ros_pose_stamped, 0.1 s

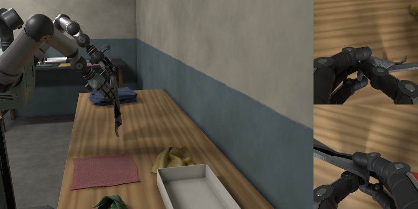R 535 -97 280, 61 22 -76, 33 -94 -1, 0, tips 0 -9 146, 23 -7 143, 0 8 149, -23 -4 143. L 552 98 363, 62 -15 -77, -24 -97 -1, 1, tips 0 4 142, 23 -2 143, 0 -15 148, -23 -2 144. Base. Camera 488 -1581 674, 19 94 -29, 98 -19 0
right_pose: {position: {x: 0.5354, y: -0.0971, z: 0.2800}, orientation: {x: -0.925, y: -0.156, z: -0.342, w: 0.061}}
right_gripper: {position: 0.0000}
right_thumb: {thumb_x: 0.0000, thumb_y: -0.0086, thumb_z: 0.1457}
right_index: {index_x: 0.0230, index_y: -0.0074, index_z: 0.1429}
right_middle: {middle_x: 0.0000, middle_y: 0.0084, middle_z: 0.1488}
right_ring: {ring_x: -0.0230, ring_y: -0.0043, ring_z: 0.1434}
left_pose: {position: {x: 0.5522, y: 0.0981, z: 0.3635}, orientation: {x: 0.934, y: -0.117, z: 0.336, w: 0.038}}
left_gripper: {position: 0.0012}
left_thumb: {thumb_x: 0.0000, thumb_y: 0.0039, thumb_z: 0.1421}
left_index: {index_x: 0.0230, index_y: -0.0021, index_z: 0.1435}
left_middle: {middle_x: 0.0000, middle_y: -0.0150, middle_z: 0.1478}
left_ring: {ring_x: -0.0230, ring_y: -0.0024, ring_z: 0.1436}
base: {forward: 0.0000, left: 0.0000, turn_left: 0.000}

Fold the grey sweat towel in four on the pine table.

right_pose: {position: {x: 0.5271, y: -0.1049, z: 0.2929}, orientation: {x: -0.928, y: -0.161, z: -0.332, w: 0.061}}
right_thumb: {thumb_x: 0.0000, thumb_y: 0.0085, thumb_z: 0.1367}
right_index: {index_x: 0.0230, index_y: -0.0077, index_z: 0.1427}
right_middle: {middle_x: 0.0000, middle_y: -0.0069, middle_z: 0.1427}
right_ring: {ring_x: -0.0230, ring_y: -0.0051, ring_z: 0.1425}
left_pose: {position: {x: 0.5384, y: 0.1029, z: 0.3483}, orientation: {x: 0.934, y: -0.133, z: 0.329, w: 0.045}}
left_gripper: {position: 0.0000}
left_thumb: {thumb_x: 0.0000, thumb_y: -0.0034, thumb_z: 0.1386}
left_index: {index_x: 0.0230, index_y: -0.0029, index_z: 0.1435}
left_middle: {middle_x: 0.0000, middle_y: -0.0026, middle_z: 0.1435}
left_ring: {ring_x: -0.0230, ring_y: -0.0024, ring_z: 0.1431}
base: {forward: 0.0000, left: -0.0001, turn_left: 0.000}
